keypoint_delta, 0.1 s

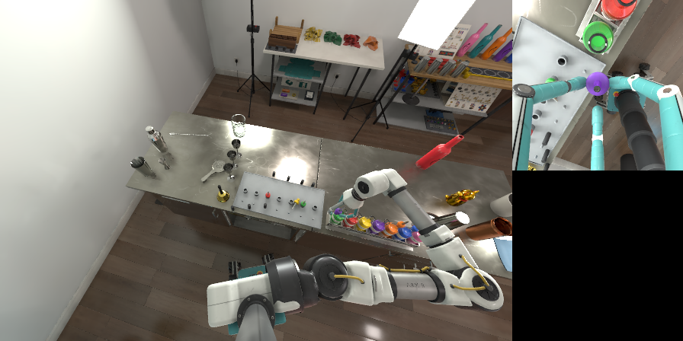R 383 920 300, -7 100 -2, -26 -3 -97, 36, tips 0 -22 202, 19 12 202, -25 14 200. Base. Camera 1151, -1 87 50, 100 1 0

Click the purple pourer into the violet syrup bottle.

R516483494512499491519502519t500503499i497497499m500500500 B500500500
